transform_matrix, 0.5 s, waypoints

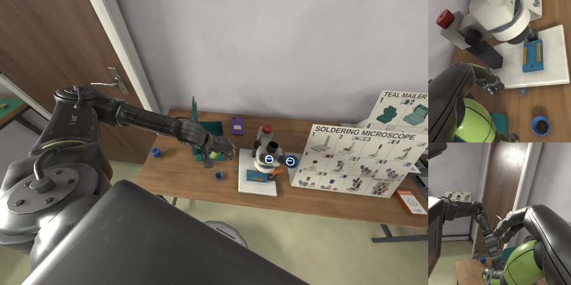R 254 -165 548, -35 61 -71, 29 79 54, 46, tips 15 16 124, 24 77 126, 7 77 125, -10 40 66, -21 39 59. L 367 135 150, 0 0 -100, -75 66 0, 65, tips 15 -7 124, 24 -87 126, 6 -87 125, -10 -40 66, -21 -39 59. Base. Head 26 53. Camera 88 33 663, 53 27 -80, 44 -90 0
right matrix: -0.888 0.294 -0.352 0.254 0.019 0.790 0.613 -0.165 0.459 0.538 -0.708 0.548; gripper: 0.046; thumb: 0.015 0.016 0.124; index: 0.024 0.077 0.126; middle: 0.007 0.077 0.125; ring: -0.010 0.040 0.066; little: -0.021 0.039 0.059
left matrix: -0.661 -0.751 -0.004 0.367 -0.751 0.661 -0.005 0.135 0.006 0.000 -1.000 0.150; gripper: 0.065; thumb: 0.015 -0.007 0.124; index: 0.024 -0.087 0.126; middle: 0.006 -0.087 0.125; ring: -0.010 -0.040 0.066; little: -0.021 -0.039 0.059
base: 0.000 0.000 0.000
head: 0.461 0.930

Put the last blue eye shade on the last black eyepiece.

right index: 0.024 0.078 0.125; middle: 0.006 0.078 0.125
left matrix: -0.658 -0.753 -0.004 0.352 -0.753 0.658 -0.010 0.135 0.010 -0.003 -1.000 0.065; middle: 0.006 -0.086 0.125
base: 0.000 0.000 0.001
head: 0.459 0.930
